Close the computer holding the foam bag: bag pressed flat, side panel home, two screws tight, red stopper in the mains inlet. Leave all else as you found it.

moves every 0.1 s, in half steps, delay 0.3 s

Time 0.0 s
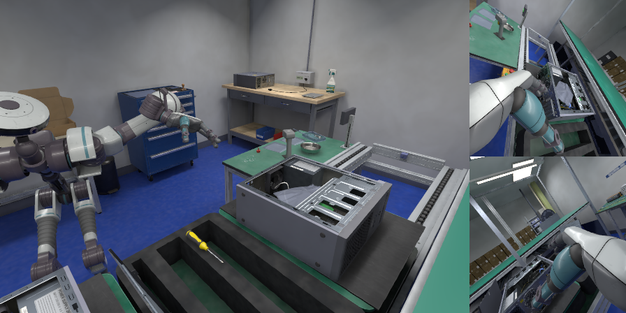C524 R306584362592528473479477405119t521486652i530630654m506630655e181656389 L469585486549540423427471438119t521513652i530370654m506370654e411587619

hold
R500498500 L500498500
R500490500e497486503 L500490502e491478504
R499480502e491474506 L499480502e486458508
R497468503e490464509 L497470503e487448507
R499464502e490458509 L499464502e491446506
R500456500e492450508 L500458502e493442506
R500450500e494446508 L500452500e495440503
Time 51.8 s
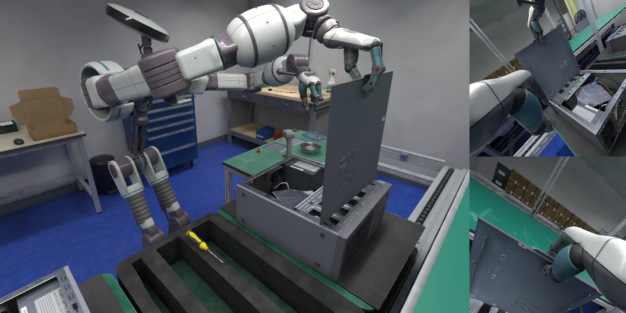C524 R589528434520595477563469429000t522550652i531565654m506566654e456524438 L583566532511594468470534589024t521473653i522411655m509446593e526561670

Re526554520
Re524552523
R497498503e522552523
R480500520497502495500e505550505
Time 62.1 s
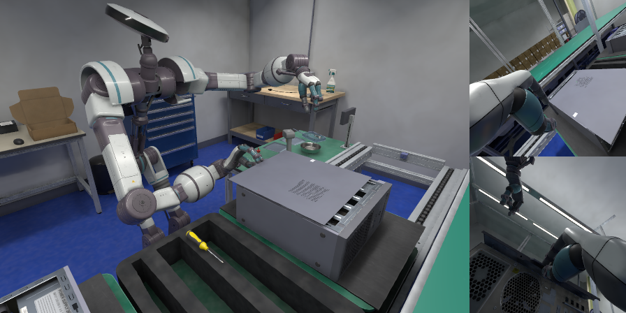C524 R525616500571504430503400497000t521549652i529568655m506569654e412637450 L583566532511594468470534589024t521473653i522411655m509446593e526561670

R501500498
hold
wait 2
R509502494500502500500
R513502488500504500500
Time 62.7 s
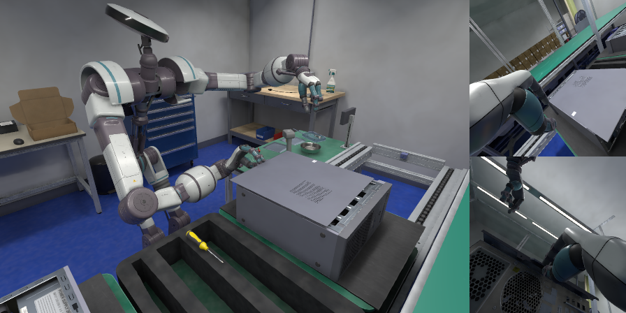C524 R526616499570504429503400497000t521549652i529568655m506569654e413636450 L583566532511594468470534589024t521473653i522411655m509446593e526561670

R512500491
hold
hold
hold
hold
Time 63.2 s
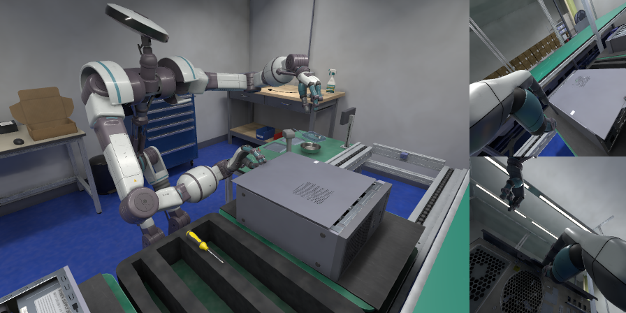C524 R528616497569504428502400497000t521549652i529568655m506569654e414636451 L583566532511594468470534589024t521473653i522411655m509446593e526561670

R505502497
R510502491
R513502488500502500500
R513502488
R510502491
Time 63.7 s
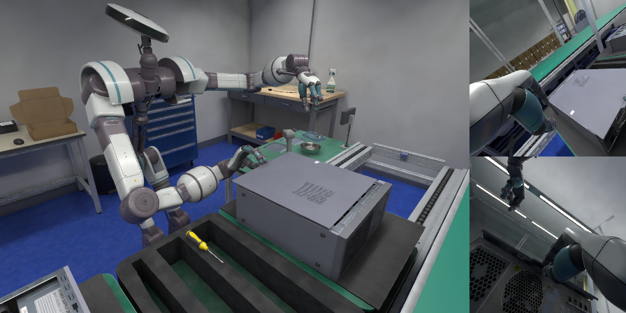C524 R529616497569504428502400497000t521549652i529568655m506569654e414636451 L583566532511594468470534589024t521473653i522411655m509446593e526561670

hold
hold
R500498500
R500498500
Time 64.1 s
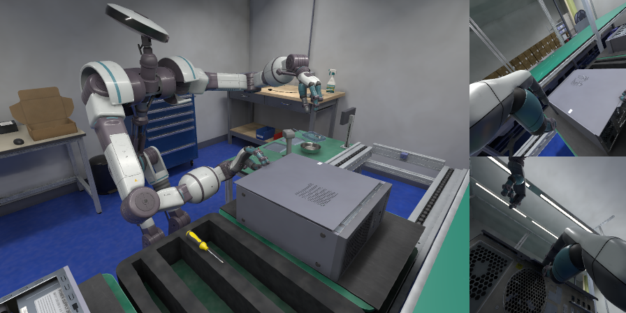C524 R531617495568504427502400497000t521549652i529567655m506568654e415636451 L583566532511594468470534589024t521473653i522411655m509446593e526561670

hold
hold
R497500503500496500500
R493500504500494500500
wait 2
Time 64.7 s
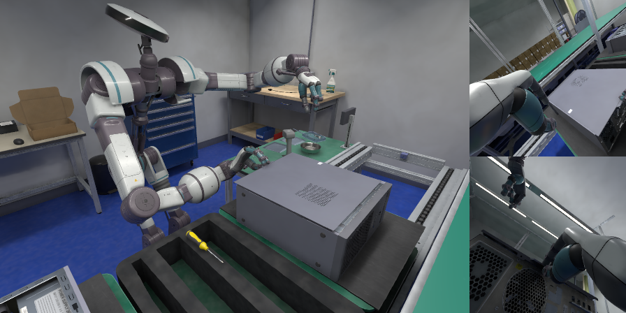C524 R531616495569504428502400497000t521549652i529567655m506568654e414636450 L583566532511594468470534589024t521473653i522411655m509446593e526561670

hold
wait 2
R495498503500498500500e500494494
R491498504500496500500
hold
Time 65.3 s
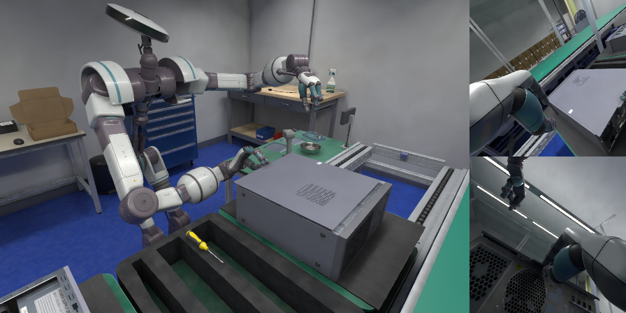C524 R530616496570504429502400497000t521549652i529567655m506568654e413635450 L583566532511594468470534589024t521473653i522411655m509446593e526561670

hold
R502502500
R505502497
R505502495
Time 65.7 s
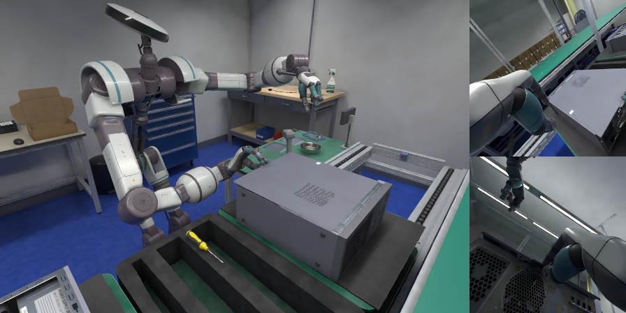C524 R529616496572504430502400497000t521549652i529568655m506569654e413635449 L583566532511594468470534589024t521473653i522411655m509446593e526561670

hold
Ri500485494m500496499
hold
hold
hold
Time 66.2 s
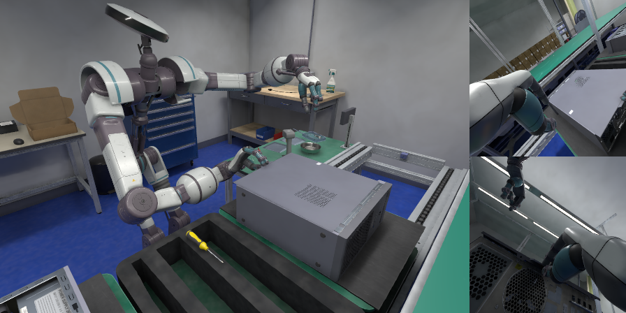C524 R530617495571504430503400497000t521549652i529567655m506568654e413635449 L583566532511594468470534589024t521473653i522411655m509446593e526561670

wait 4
R500496500
hold
hold
hold
R500502502
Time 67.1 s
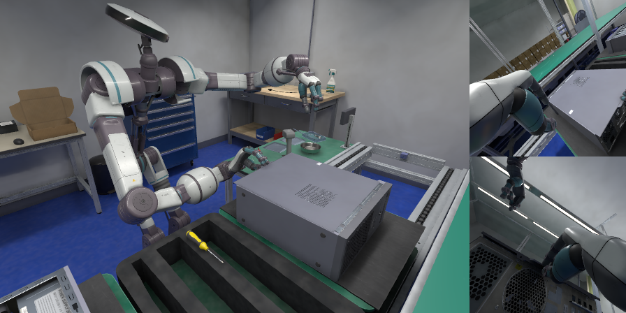C524 R530616495571504430502400497000t521548652i529567655m506568654e413634448 L583566532511594468470534589024t521473653i522411655m509446593e526561670

R500504502
R500506502
R500504500
R498502500
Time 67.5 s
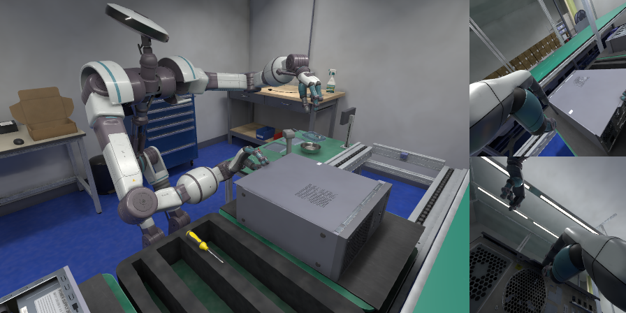C524 R530617496571504430502400497000t521548652i529567655m506568654e413635449 L583566532511594468470534589024t521473653i522411655m509446593e526561670

hold
hold
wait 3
R500500500
R502500500
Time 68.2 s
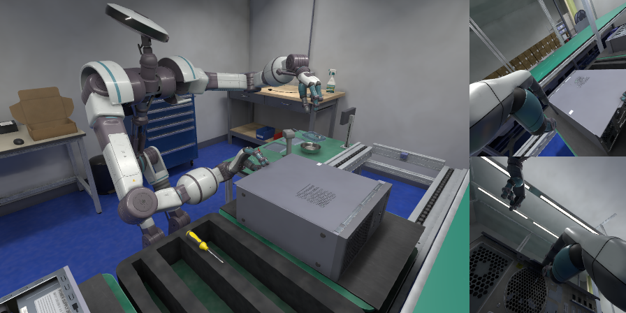C524 R530617496571504430502400497000t521548652i529567655m506568654e413635449 L583566532511594468470534589024t521473653i522411655m509446593e526561670

R503500497
R507500494
R508500492
R510500489
R510500489
R510500489
R510500489
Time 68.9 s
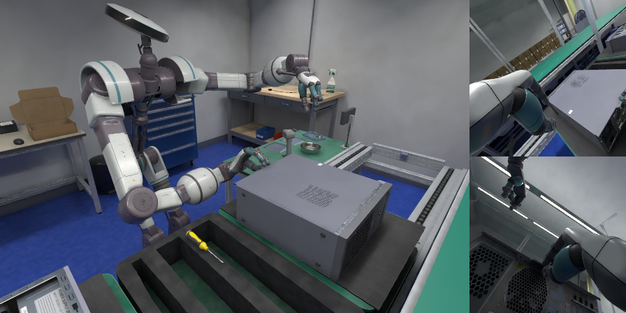C524 R531617495572504430502400497000t521548652i529567655m506568654e413635449 L583566532511594468470534589024t521473653i522411655m509446593e526561670

R512500489t502518493m500497498
R500500500
hold
hold
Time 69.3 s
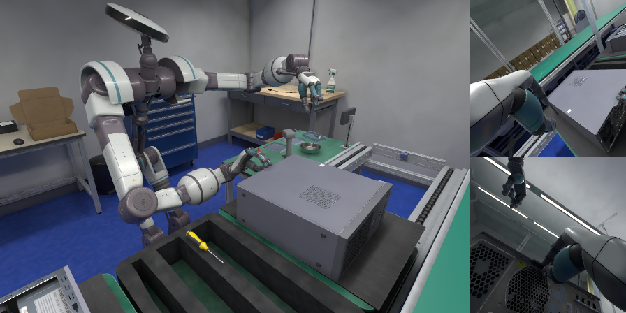C524 R533617493572504430502400497000t521549652i529567655m506568654e414634449 L583566532511594468470534589024t521473653i522411655m509446593e526561670

hold
hold
hold
hold
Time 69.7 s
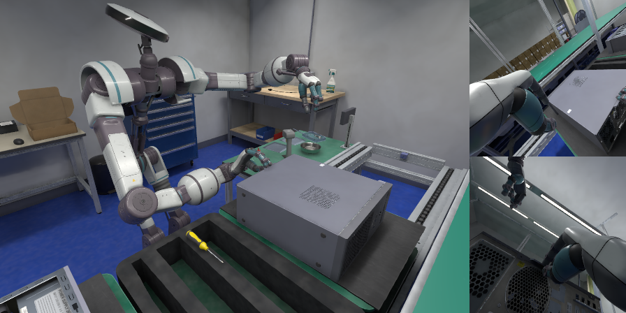C524 R533617493571504430502400497000t521549652i529567655m505569654e413635449 L583566532511594468470534589024t521473653i522411655m509446593e526561670

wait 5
Rt501509497i500492497m500498499
Rt500501500i500499500m500499500
Rt500499500i500501500m500501500
hold
Rt500499500i500501500m500502500
hold
Rt500495500i500505500m500505500
Rt501493500i500507499
Rt501492500
Rt501495501i501503500
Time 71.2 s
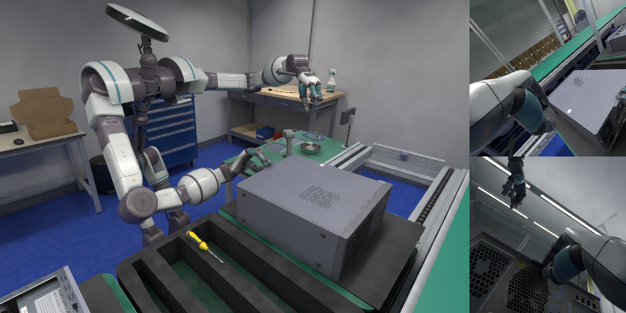C524 R533617493572504430502400497004t521546653i529570655m505571654e413635449 L583566532511594468470534589024t521473653i522411655m509446593e526561670

Rt500497501m501501500
Rt500498501
R499502502
R492502508
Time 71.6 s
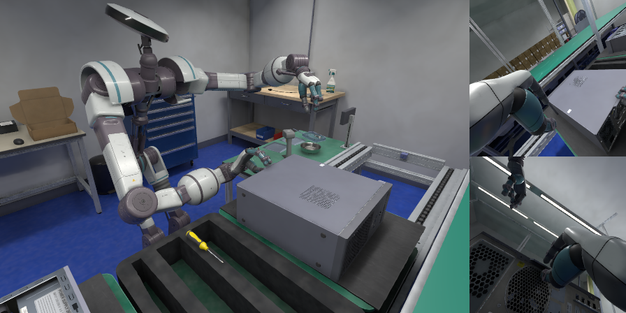C524 R533617493572504430502400497016t521539653i530576655m505575654e413635449 L583566532511594468470534589024t521473653i522411655m509446593e526561670

R487500512t500501500
R483500515t500502500
R487500512
Rt500502500
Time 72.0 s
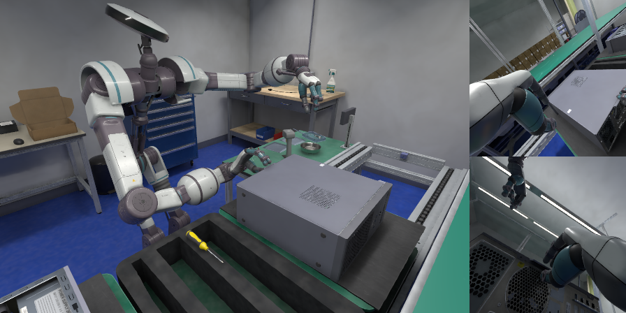C524 R531617495572504430502400497018t521538653i530576655m506575654e413635449 L583566532511594468470534589024t521473653i522411655m509446593e526561670

hold
hold
hold
Rt500502500i500497500m500499501
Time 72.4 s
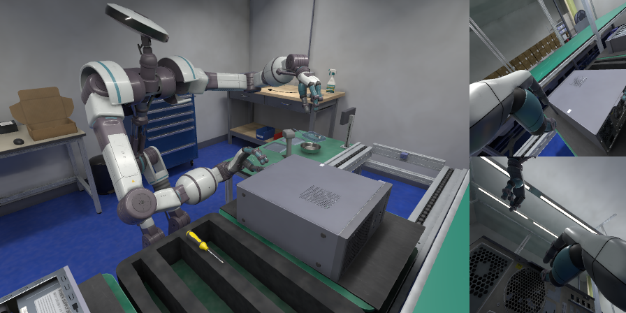C524 R529618496572504430502400497015t521540653i530576655m506576654e412636450 L583566532511594468470534589024t521473653i522411655m509446593e526561670

Rt500505500i500494500m500496501
Rt500505500i500494500
Rt500505500i500494500m500494500
Rt500505500i500494500m500494500
Rt500505500i500494500m500494500
Rt500505499m500495499
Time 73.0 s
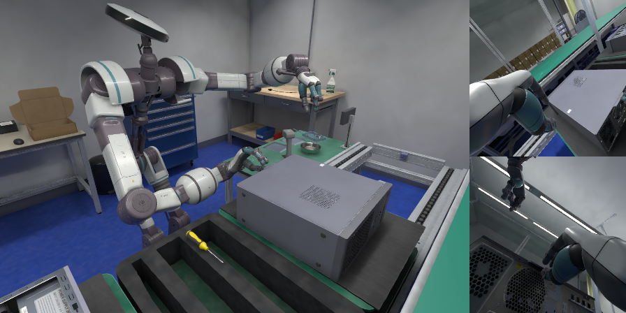C524 R529617496572504430502400497006t522545653i530570655m506572655e412636450 L583566532511594468470534589024t521473653i522411655m509446593e526561670

Rt500506498i500495498
Rt501513496i499491496m500495498
Rt501514495i499490496m500496498
Rt501505498i499495498m500499499
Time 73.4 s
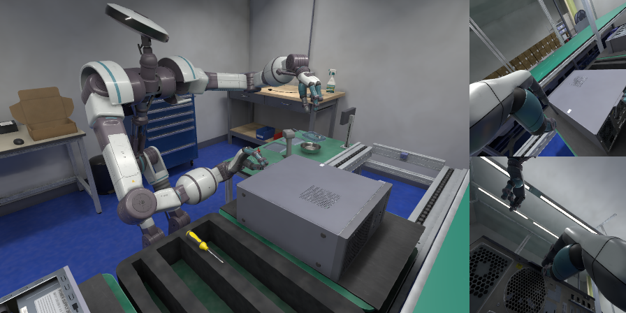C524 R529617496572504430502400497000t522549653i530565655m506565655e412636450 L583566532511594468470534589024t521473653i522411655m509446593e526561670

Rt501501499i500498499m500501500
hold
hold
hold
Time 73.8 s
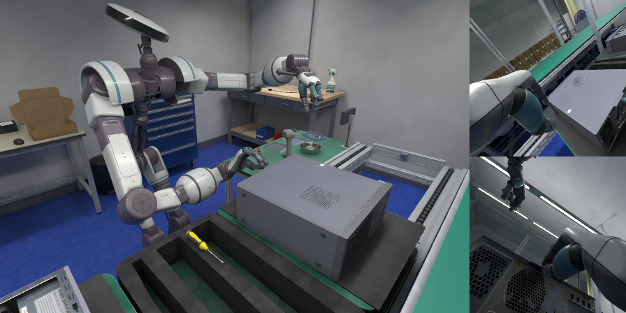C524 R529617496572504430502400497000t521551652i530565655m506563653e412636450 L583566532511594468470534589024t521473653i522411655m509446593e526561670

R500502500
hold
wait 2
R502500500
R503500497t500502499
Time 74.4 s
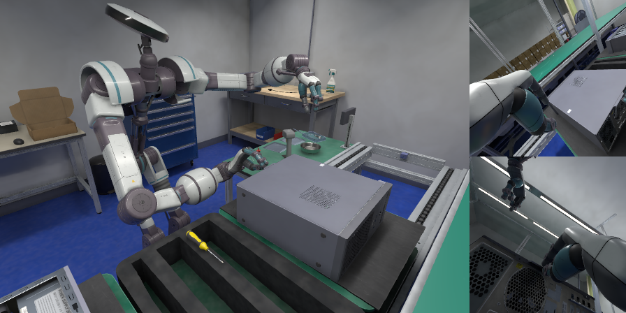C524 R529618496572504430502400497000t521550652i530565655m506563654e412636450 L583566532511594468470534589024t521473653i522411655m509446593e526561670

R505500495
R507500494
R508500492
R508498492
R508500492e507492494
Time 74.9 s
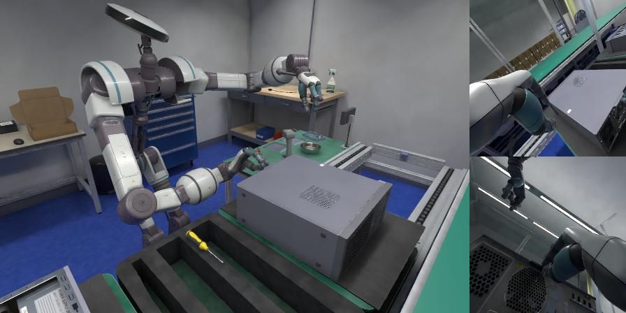C524 R530618495572504430502400497000t521550652i530565655m506563654e412636450 L583566532511594468470534589024t521473653i522411655m509446593e526561670

R510500489
R512502489
R500502500
Rt501502500i500497500
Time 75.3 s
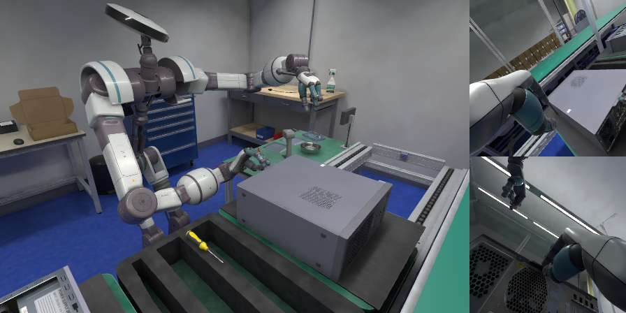C524 R531617494572504430502400497000t521550652i530565655m506561652e413635449 L583566532511594468470534589024t521473653i522411655m509446593e526561670

Ri500498500
R501502498i500498499
hold
hold
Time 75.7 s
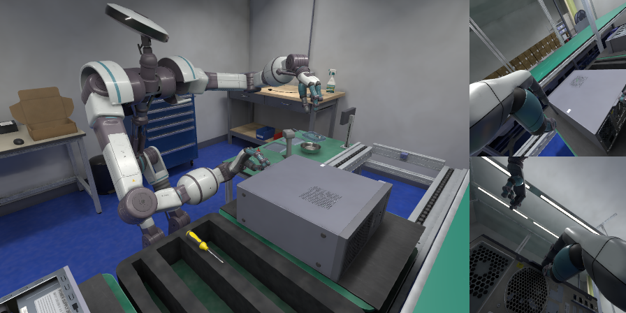C524 R531617495571504430502400497000t521550653i530565655m506562653e413635449 L583566532511594468470534589024t521473653i522411655m509446593e526561670

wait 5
Rt500501500i500499500m500503501
Rt500493501i500507501m500510502
Rt500485501i500516501m500519503
Rt500483500i500520501m500516502
Ri500512499m500514500
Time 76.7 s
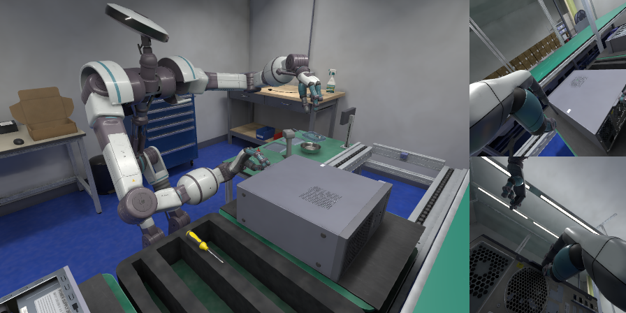C524 R531617495572504430502400497000t521550653i530566655m506563653e413635449 L583566532511594468470534589024t521473653i522411655m509446593e526561670

Rm500506499
Rt501498500
hold
hold
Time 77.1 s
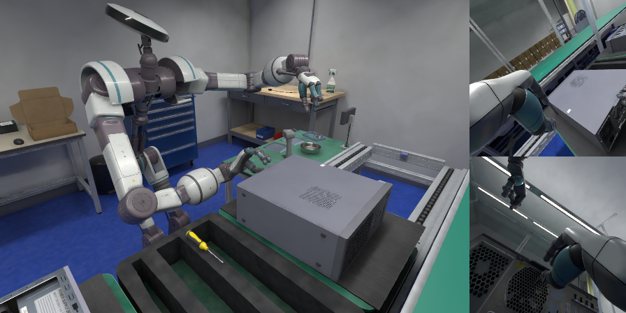C524 R531618494571504430502400497029t521533653i530583655m506582654e413635449 L583566532511594468470534589024t521473653i522411655m509446593e526561670

hold
R492500508
R477500522
R459494531
R440480530e478508495
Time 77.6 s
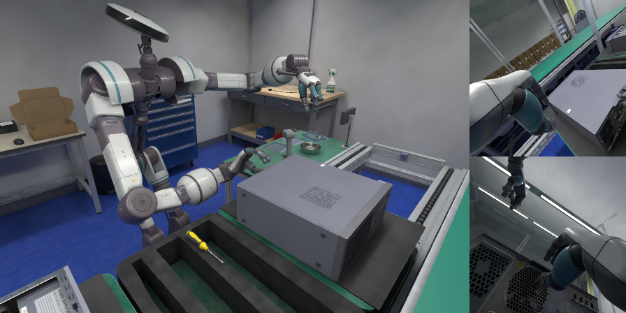C524 R531618495572504430502400497031t522532653i530583654m506584654e413635449 L583566532511594468470534589024t521473653i522411655m509446593e526561670

R428466517e470500481
R424454501e463494470
R423448491e459490467
R423446489e459490467
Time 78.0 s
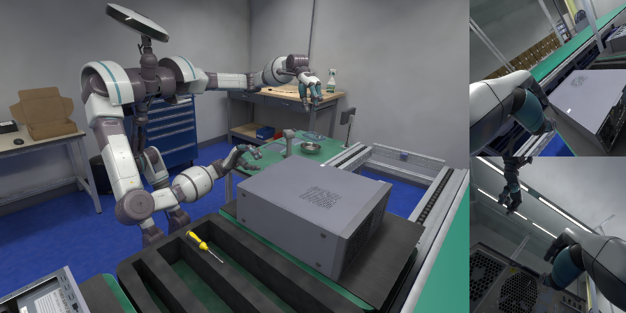C524 R519614501572504430503400497031t522532653i530583654m506584654e408637448 L583566532511594468470534589024t521473653i522411655m509446593e526561670

R431450489e463490470
R444460492e471492476
R457468495
R468478496
